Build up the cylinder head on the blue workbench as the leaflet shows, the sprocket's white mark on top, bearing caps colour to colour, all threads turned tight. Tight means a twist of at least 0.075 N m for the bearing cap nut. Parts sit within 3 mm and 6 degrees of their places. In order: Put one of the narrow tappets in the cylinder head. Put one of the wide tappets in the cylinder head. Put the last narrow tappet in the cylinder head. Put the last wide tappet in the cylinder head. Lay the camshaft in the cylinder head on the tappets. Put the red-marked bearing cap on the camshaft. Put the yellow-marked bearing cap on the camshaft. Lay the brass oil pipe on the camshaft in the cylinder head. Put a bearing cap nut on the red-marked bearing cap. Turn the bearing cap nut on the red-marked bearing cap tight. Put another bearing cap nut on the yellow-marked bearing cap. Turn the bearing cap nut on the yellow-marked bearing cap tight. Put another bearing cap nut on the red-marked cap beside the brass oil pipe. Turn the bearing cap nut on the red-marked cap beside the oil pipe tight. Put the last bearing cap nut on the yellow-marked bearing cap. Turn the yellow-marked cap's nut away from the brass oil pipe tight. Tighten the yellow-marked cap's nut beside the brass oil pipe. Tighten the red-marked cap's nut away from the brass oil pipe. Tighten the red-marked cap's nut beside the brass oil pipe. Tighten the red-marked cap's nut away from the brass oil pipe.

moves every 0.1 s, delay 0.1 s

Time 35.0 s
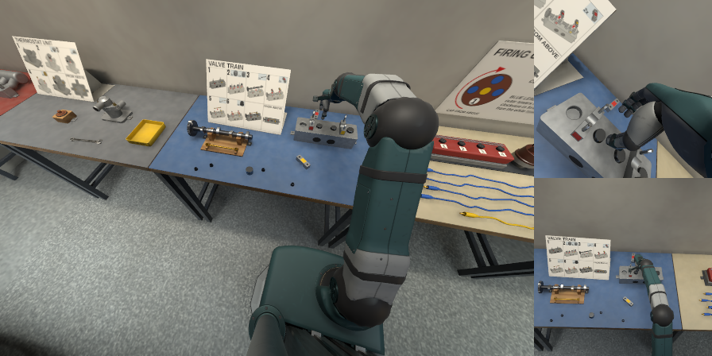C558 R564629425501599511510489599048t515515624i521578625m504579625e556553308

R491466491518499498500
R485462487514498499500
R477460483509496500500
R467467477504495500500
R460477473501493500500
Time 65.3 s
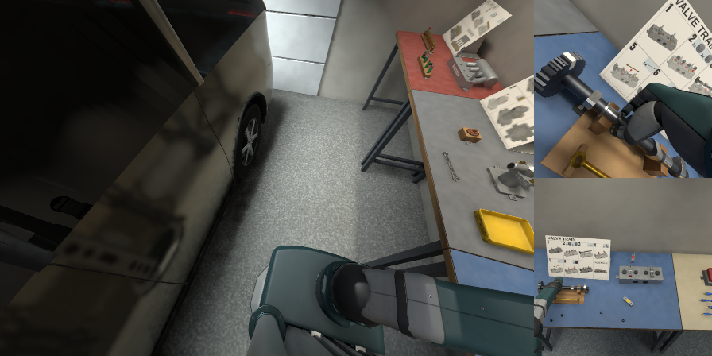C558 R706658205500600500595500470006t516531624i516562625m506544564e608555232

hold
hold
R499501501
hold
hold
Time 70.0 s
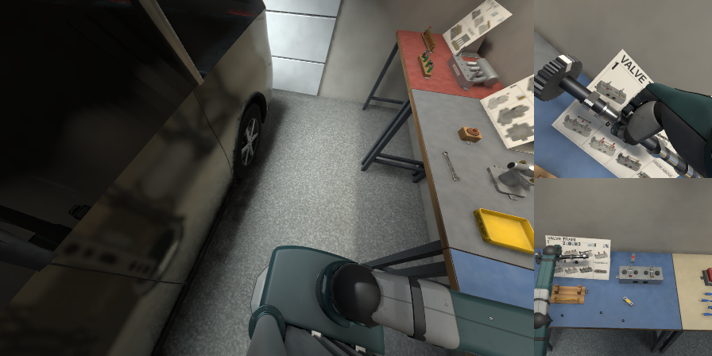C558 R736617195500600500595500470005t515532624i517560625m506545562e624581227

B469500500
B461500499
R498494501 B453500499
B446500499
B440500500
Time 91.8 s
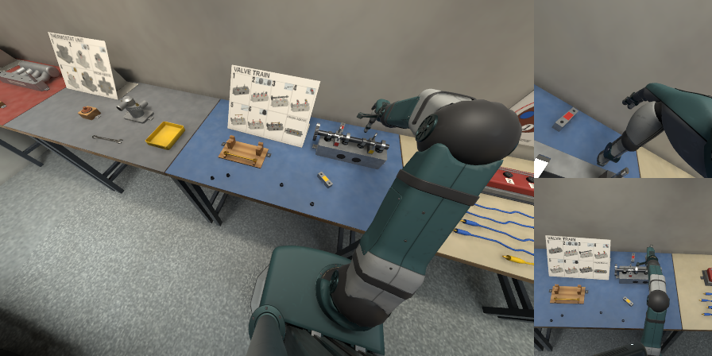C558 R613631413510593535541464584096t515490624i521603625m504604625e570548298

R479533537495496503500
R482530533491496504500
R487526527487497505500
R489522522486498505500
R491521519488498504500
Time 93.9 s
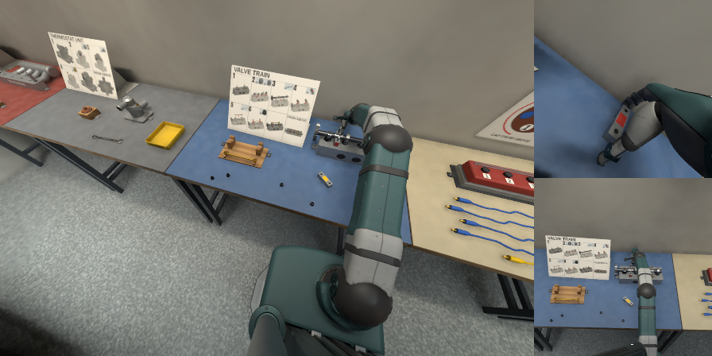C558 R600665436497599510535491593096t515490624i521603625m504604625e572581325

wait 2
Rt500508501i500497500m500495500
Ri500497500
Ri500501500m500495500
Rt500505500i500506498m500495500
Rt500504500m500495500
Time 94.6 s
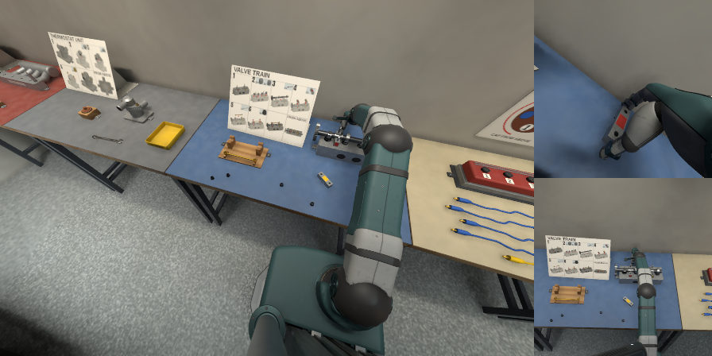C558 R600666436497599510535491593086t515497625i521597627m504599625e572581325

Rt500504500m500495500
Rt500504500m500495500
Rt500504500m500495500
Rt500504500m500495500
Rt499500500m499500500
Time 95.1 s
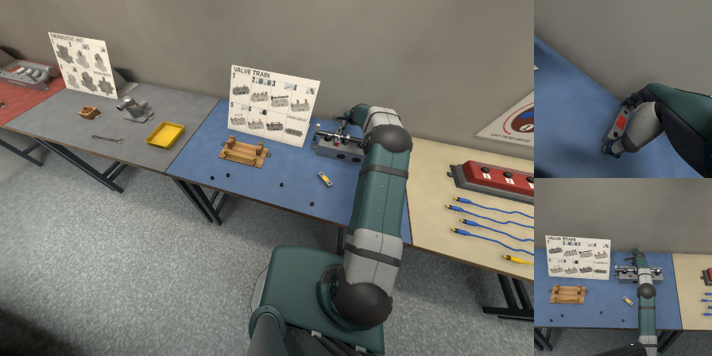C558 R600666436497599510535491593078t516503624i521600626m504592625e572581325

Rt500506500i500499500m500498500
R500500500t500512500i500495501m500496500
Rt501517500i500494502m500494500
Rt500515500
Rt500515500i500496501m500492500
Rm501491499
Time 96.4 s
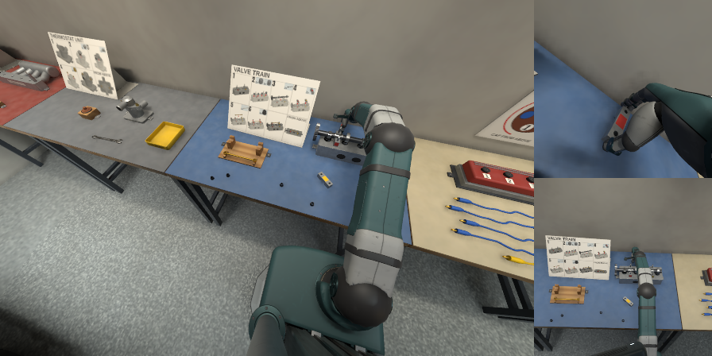C558 R600661436498599512535489593072t516507625i521595627m504592625e571578323

R496463492516499494500
R494462489516499494500
R491457484511498496500
R488454480505498497500
R484455473500497498500
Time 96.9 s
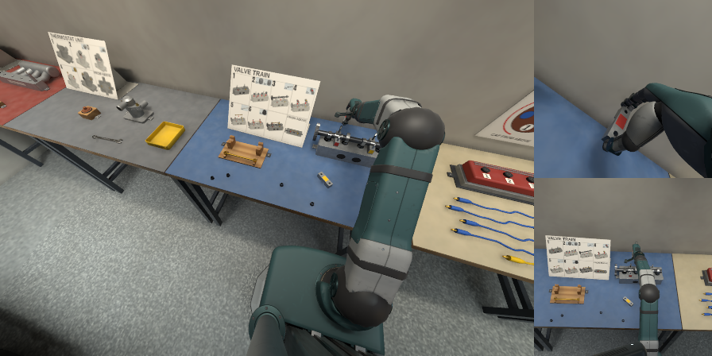C558 R598641432506593536531464588072t516507625i521595627m504592625e568560312

R480461467498497498500
R478470462494497499500
R477479460490496500500
R479489463486497502500
R483498469483498503500
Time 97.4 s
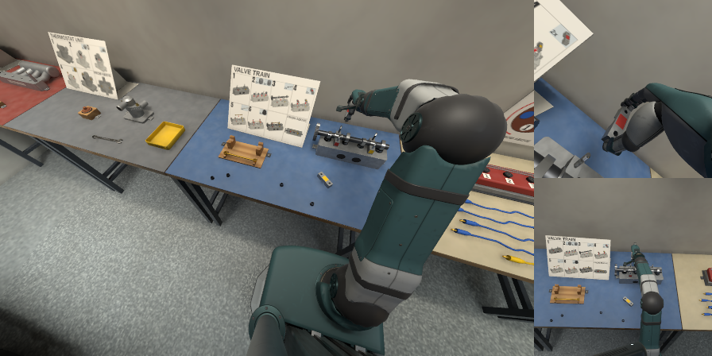C558 R588623414507595532525467591072t516507625i521595627m504592625e561543294

R486507475484498503500
R488513479487498503500
R492516485492499502500
R496517493496500501500
R499511498
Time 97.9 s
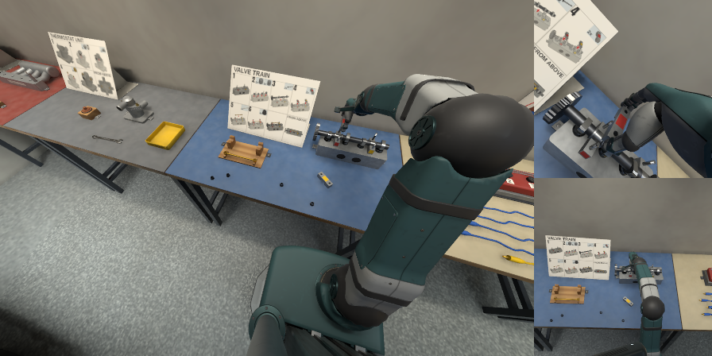C558 R581627400502599510523490597072t516507625i521595627m504592625e559540288

R500504500
hold
hold
hold
R500502500499500500500
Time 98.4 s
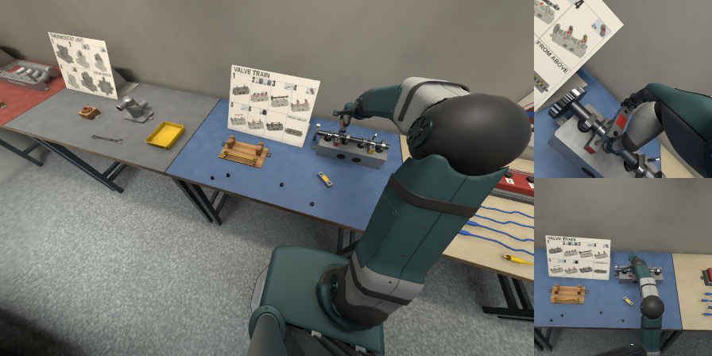C558 R581630400502600509523491597072t516507625i521595627m504592625e559540289

R500503500499501501500
R500504500499501501500
R500504500
R500505500
R500506500
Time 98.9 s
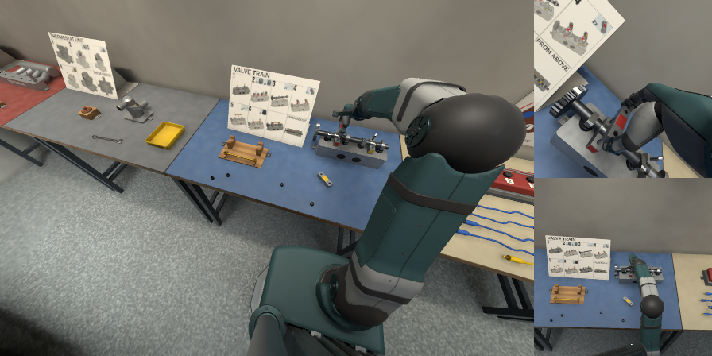C558 R581631400501600507524493597072t516507625i521595627m504592625e559541290

R500506500
R500505500t499514499
R500505500
R500506499
R500506499
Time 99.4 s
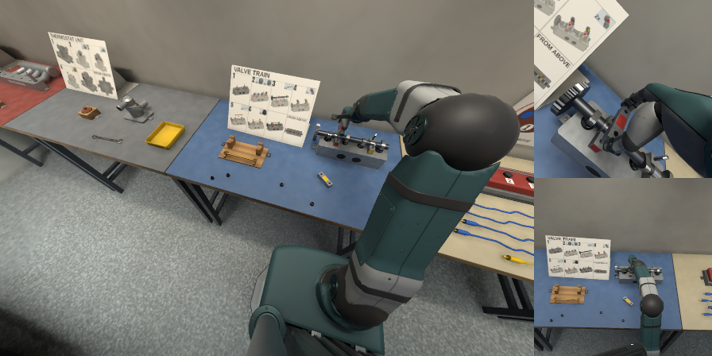C558 R581635400501600507524493597072t515507625i521595627m504592625e560542292

R500506500
R500506500
R500505500
R500505500
R500505500
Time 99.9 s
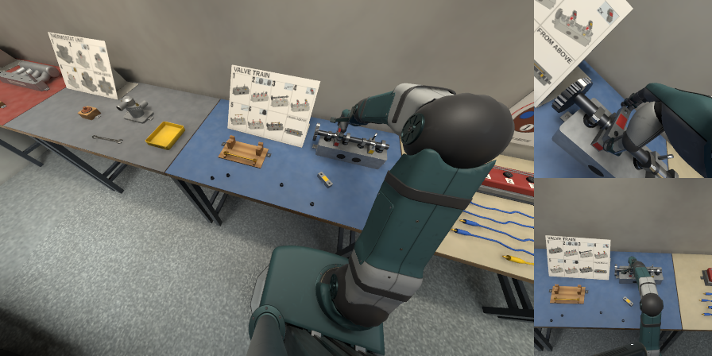C558 R581638400501600507524493597072t515507625i521596627m504593625e560542293

R500506500
R500506500
R499506500
R499505499
hold
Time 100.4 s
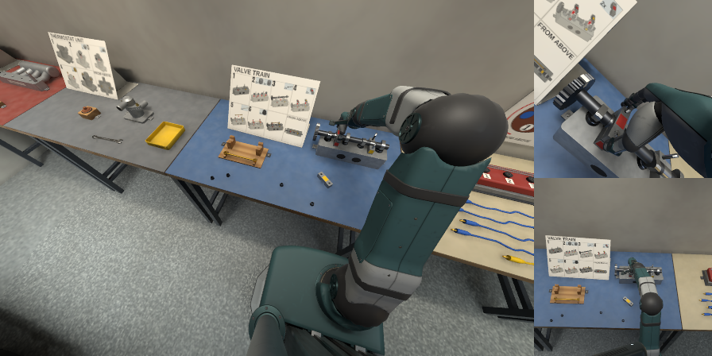C558 R581641400501600507524493597072t515507625i520596627m504593625e560543294

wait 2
R500500500t500507500i500498500m500495500
Rt500501500i500499500m500499500
Rt500498500i500502500m500502500
Rt500496500i500503500m500504500
Rt500488500i500504499m500509500
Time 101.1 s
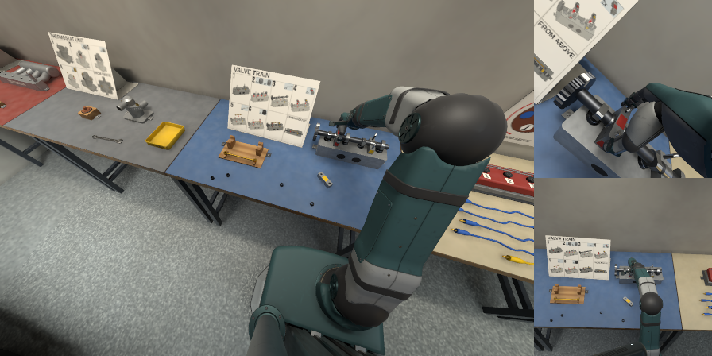C558 R581641400501600507524493597075t515506625i520597627m504594625e560543295

Rt500484499i500505499m500510500
Rt500488499i500506498m500507500
Rt500495499m500502500
hold
Ri501502499
R500495500
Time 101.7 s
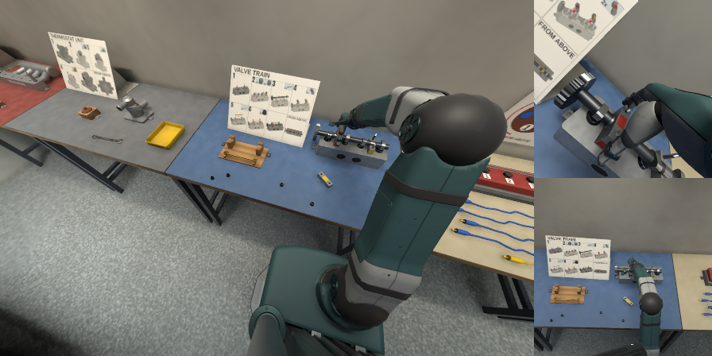C558 R581641400501600507524493597096t515490624i520602626m504604625e560543295

R500485500
R499475496501500499500i500504499
R499468489504500499500
R498470479508500498500
R497481468513501497500
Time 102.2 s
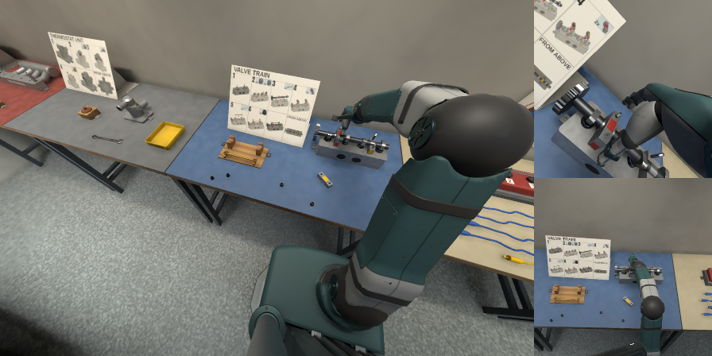C558 R580630397502599512524488596096t515490624i521603625m504604625e559540289

R496495460514501496500
R495508454512501497500
R495519454508501498500
R496529459502501499500
R497537467498501500500
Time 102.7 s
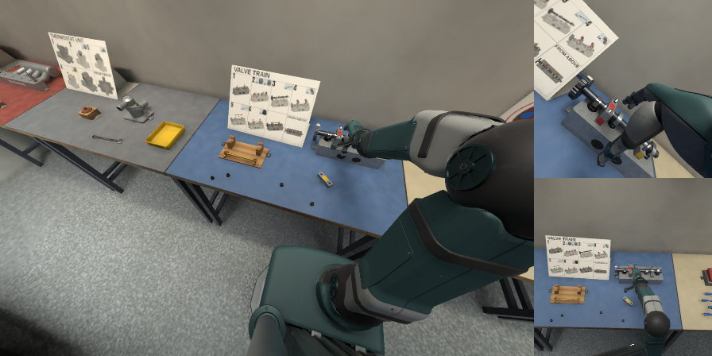C558 R578632376508595532524467591096t515489624i521604625m504604625e555532270

R499541476495500500500
R500541484493500501500
R500537492492500502500
R500530497494500502500
R500524499496500501500
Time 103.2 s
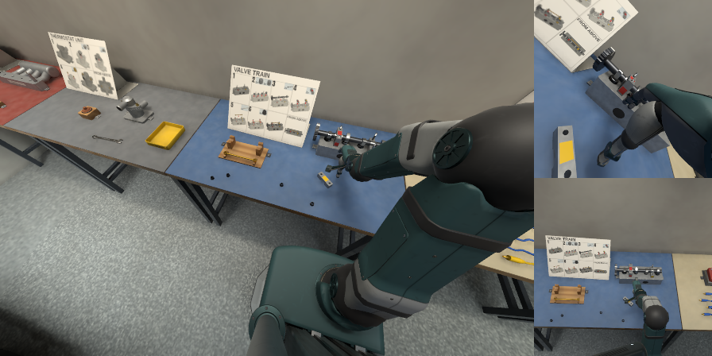C558 R577652366506597522525477594096t515489624i521604625m504604625e557535277

R500516499
hold
R500502499
R500500500
hold
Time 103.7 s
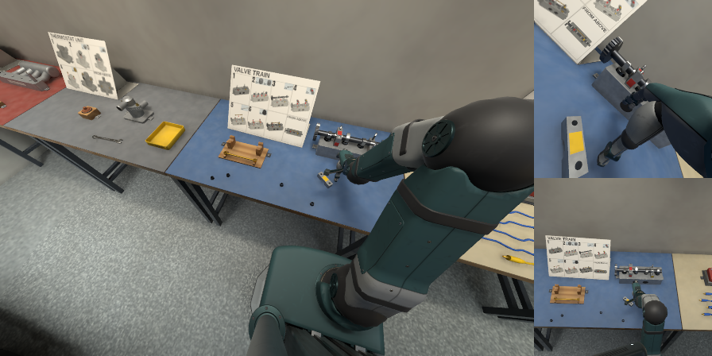C558 R577658365506598520525479595096t515489624i521604625m504604625e559537283

hold
R500507500
R499514500
R496515499
R492511495501499500500
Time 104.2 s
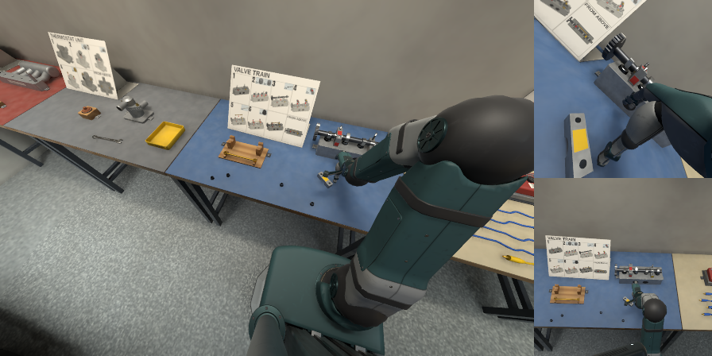C558 R577662365506598520525480595096t515489624i521604625m504604625e560538285

R488506492501498500500
R486502490500497500500
R485500491500497500500
R485500493500497500500
R490500496
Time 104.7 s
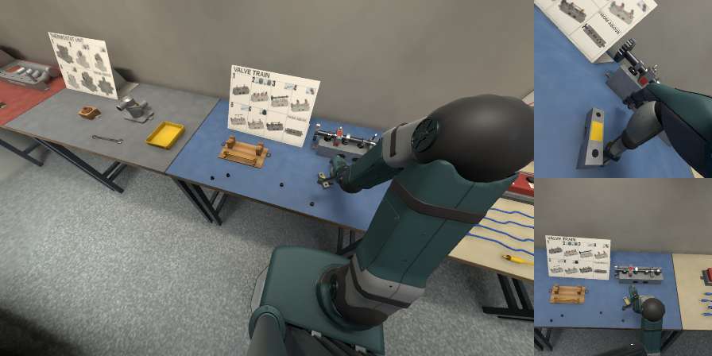C558 R571664361505598521521478595096t515490624i521604625m504604625e558539287

hold
hold
hold
R498501492495497498500t500502501i500498501m500498500
R495502484490493496500
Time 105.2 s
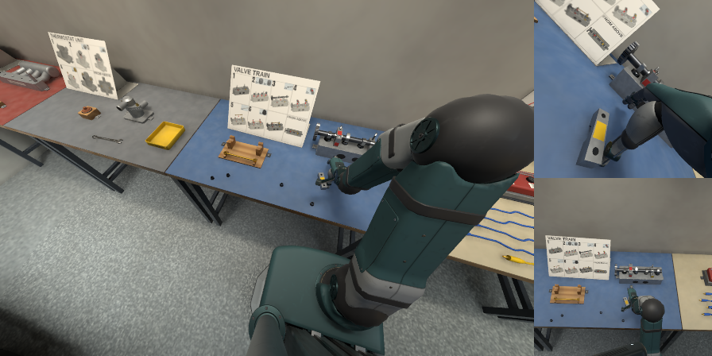C558 R569664360504598520519479596096t515490624i521604625m504604625e557538286

R489503484488490495500
R483503489488488495500
R481503495490488496500
R482502498492490497500
R489501500
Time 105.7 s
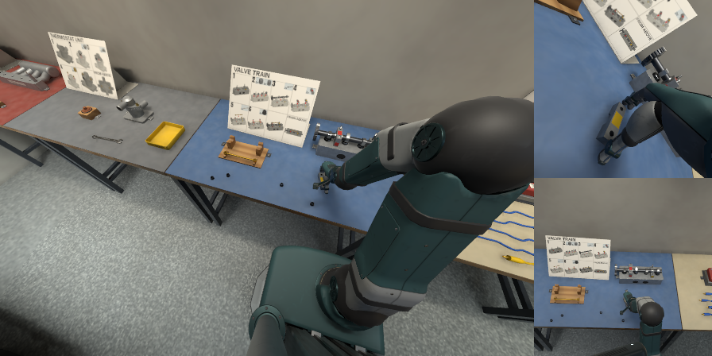C558 R562666354511599502500498600095t515492624i521602626m504602625e555536282

R495500501499498500500
hold
R499500500
Rt500505500i500496500m500495500
hold
Ri500496500m500495500
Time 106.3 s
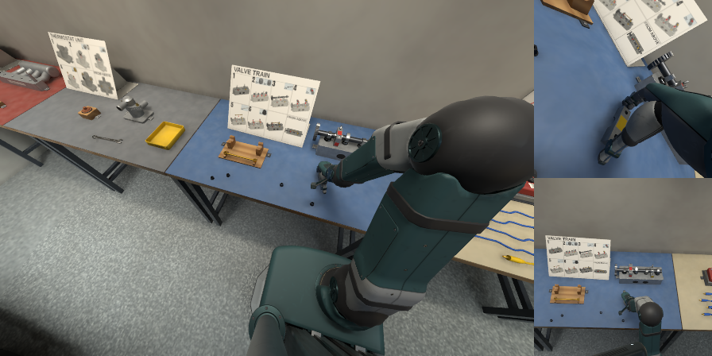C558 R560666354512599501496500600094t515492624i521600626m504601625e554536282

Ri500496499m500495500
Ri500496500m500495500
Rt500500499i500496500m500495500
Rt500504500i500495500m500495500
Rt500505500m500495500
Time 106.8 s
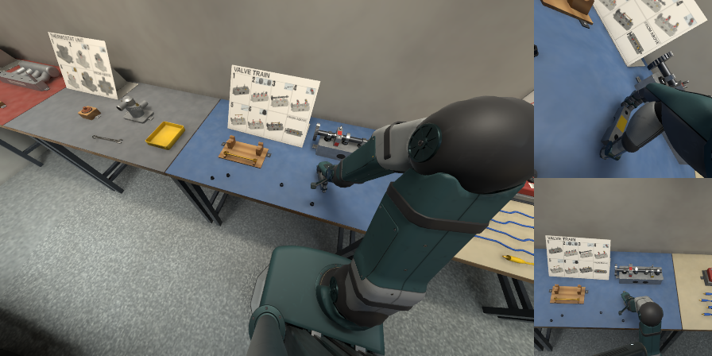C558 R560666354512599501496500600081t515497624i521593625m504593625e554536282

Rt500505500i500496500m500495500
Rt500499500i500495500m500495500
Rt500504500i500497500m500499500
Rt500511501i500495500m500498500
Rt500519500i500492500m500497499
Ri500491500m500496499
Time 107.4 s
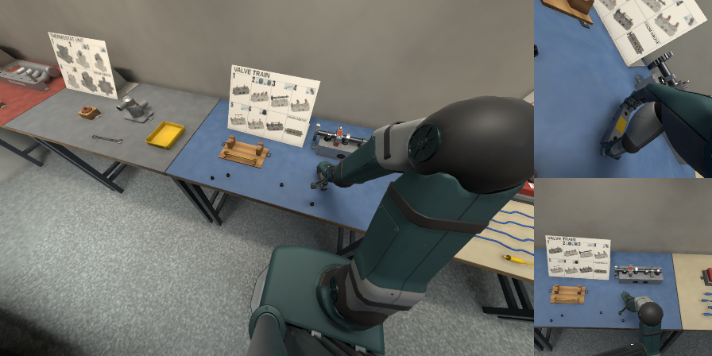C558 R560666354512599501496500600073t515501624i521588625m504588625e554536282

Rt501518500i500489500m500494499
Rt501516500m500493500
hold
hold
hold
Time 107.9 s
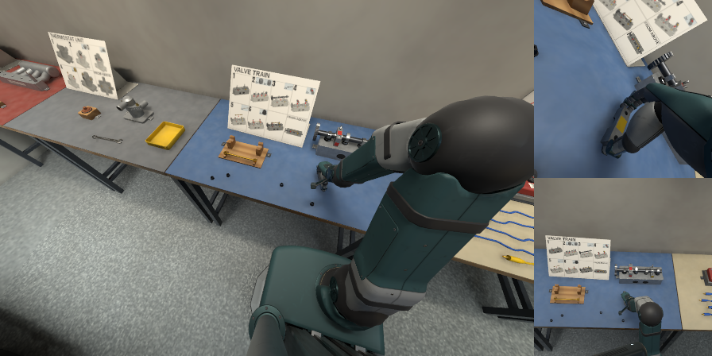C558 R560666354512599501496500600071t515502624i521588625m504589625e554536282

hold
R501500499
hold
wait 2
R502489502500501500500
R506479504502501500500
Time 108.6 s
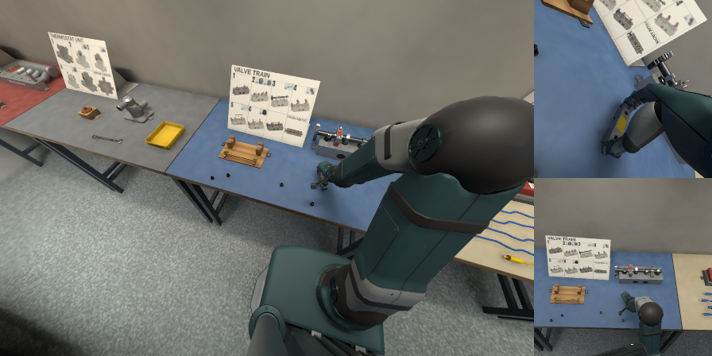C558 R560666353512599500497500600071t515502624i521588625m504589625e554536282

R513473507507503499500
R520473511511505498500
R525475514515506498500
R528476515516506497500
R532475518513507497500
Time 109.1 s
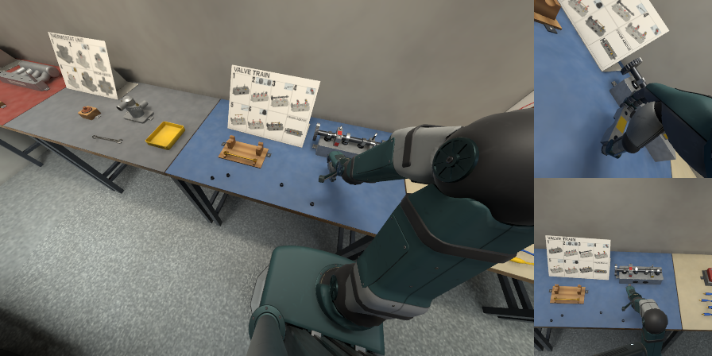C558 R569652359515597517504482598071t515502624i521588625m504588625e554533273

R537473522509507497500
R540473524506507498500
R541474525503507499500
R542475525501507500500
R542476525500507500500
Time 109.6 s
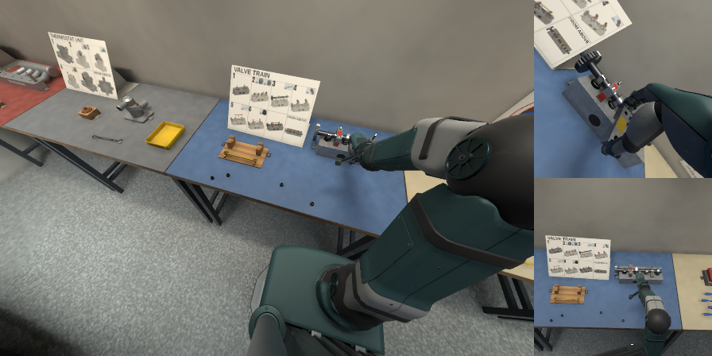C558 R589638372521594526516470594071t515502624i521588625m504588625e557533272

R541478525495506502500
R539480525489505504500
R535484523486504505500
R531488520486504506500
R529492518488503505500
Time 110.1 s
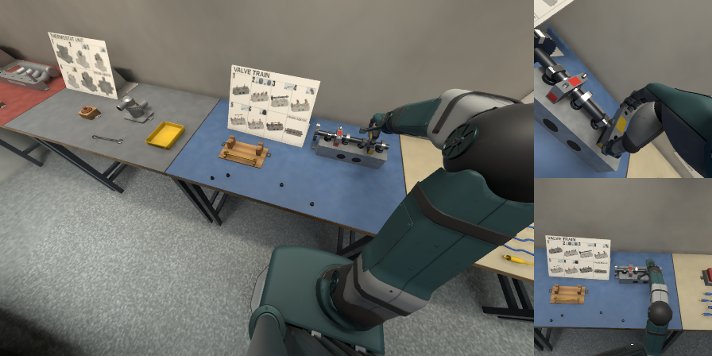C558 R608628385516598509526487596071t515502624i521588625m504588625e563536280

R526496516491503504500
R518505511495502503500
R509511505498501501500
R503509501
hold
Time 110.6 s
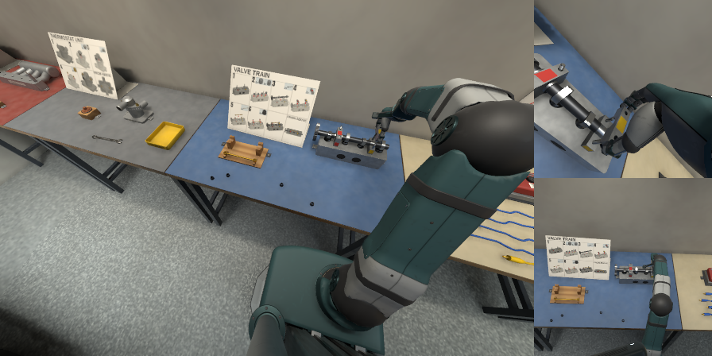C558 R617630390511599496530500595071t515502624i521588625m504588625e570543290

hold
hold
R500501499
R499502498
R499503498
R499503499
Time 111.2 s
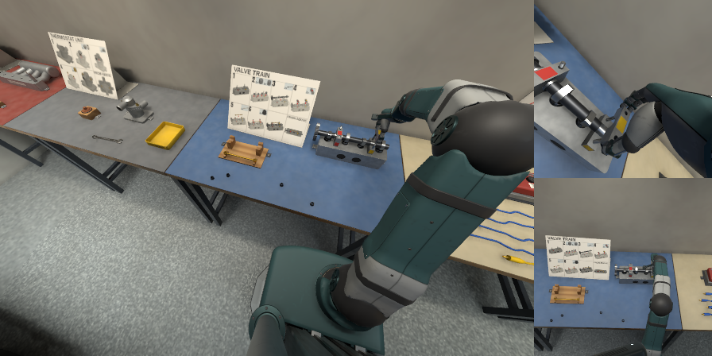C558 R617631390511599497530500595071t515502624i521588625m504588625e570543290

R500504500
R500505501
R500506500
R500506500
R500505500
